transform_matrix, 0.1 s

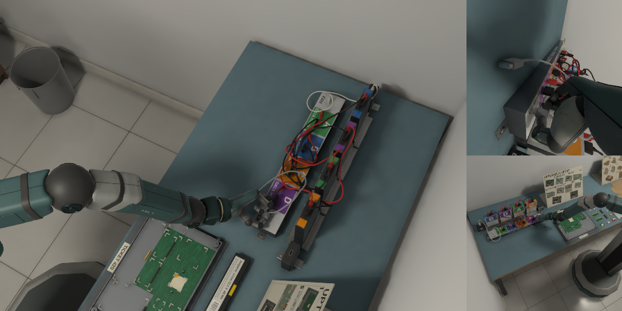R 539 -578 48, 0 -83 -56, 100 -3 5, 3, tips 18 34 106, 18 59 108, 7 45 63. Base. Camera 102 -811 1431, 36 27 -89, 47 -88 -7
matrix: 0.056 0.998 0.001 0.539 0.560 -0.031 -0.828 -0.578 -0.827 0.047 -0.561 0.048; gripper: 0.003; thumb: 0.018 0.034 0.106; index: 0.018 0.059 0.108; middle: 0.007 0.045 0.063
base: 0.000 0.000 0.000

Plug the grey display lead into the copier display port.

matrix: 0.056 0.998 0.000 0.540 0.560 -0.031 -0.828 -0.579 -0.827 0.047 -0.560 0.044; gripper: 0.000; thumb: 0.022 0.049 0.098; index: 0.022 0.044 0.099
